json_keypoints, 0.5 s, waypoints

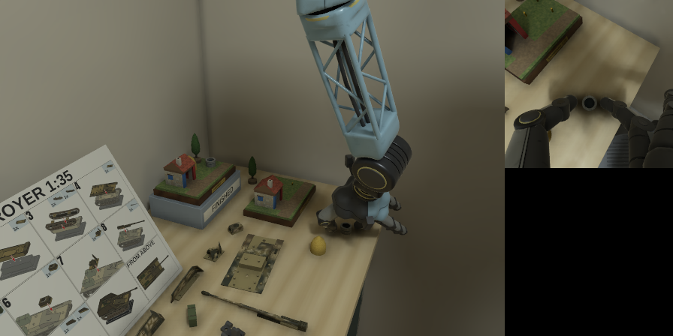R 480 298 24, 52 -3 -85, -4 -100 1, 40, tips 0 -33 175, 30 125 157, 0 31 178, -30 122 159. Camera -302 631 610, 88 -13 -47, -15 -99 -1
{"arm": {"points": [417.5, 301.5, 126.3, 481.4, 328.1, 23.7, 478.9, 267.9, 24.3], "thumb": [0.0, -33.0, 175.5], "index": [30.3, 124.7, 156.7], "middle": [0.0, 30.5, 177.9], "ring": [-30.3, 122.4, 159.2]}}

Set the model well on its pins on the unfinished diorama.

{"arm": {"points": [417.7, 301.2, 124.9, 481.1, 322.6, 22.3, 479.1, 272.6, 22.8], "thumb": [0.0, -26.4, 175.4], "index": [30.3, 124.6, 156.4], "middle": [0.0, 25.6, 177.9], "ring": [-30.3, 125.5, 156.7]}}
